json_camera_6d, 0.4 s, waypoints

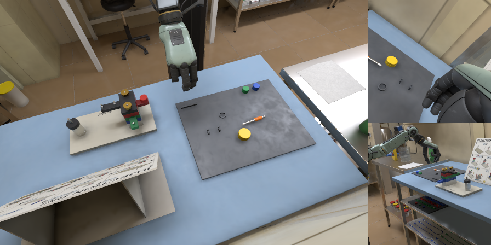R 5 -142 618, 4 53 85, 24 82 -52, 35, tips 20 29 148, 30 83 150, 8 83 150, -13 48 79. Base. Camera 600, -4 -53 -85
{"arm": {"position": [0.005, -0.142, 0.618], "rotation": [0.969, -0.224, 0.100, 0.243, 0.819, -0.520], "gripper": 0.035, "thumb": [0.020, 0.029, 0.148], "index": [0.030, 0.083, 0.150], "middle": [0.008, 0.083, 0.150], "ring": [-0.013, 0.048, 0.079]}, "base": [0.000, 0.000, 0.000]}

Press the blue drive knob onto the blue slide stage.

{"arm": {"position": [0.147, -0.172, 0.644], "rotation": [0.976, -0.205, 0.078, 0.215, 0.825, -0.523], "gripper": 0.035, "thumb": [0.020, 0.029, 0.148], "index": [0.030, 0.084, 0.150], "middle": [0.008, 0.083, 0.150], "ring": [-0.013, 0.048, 0.079]}, "base": [0.000, 0.000, 0.000]}
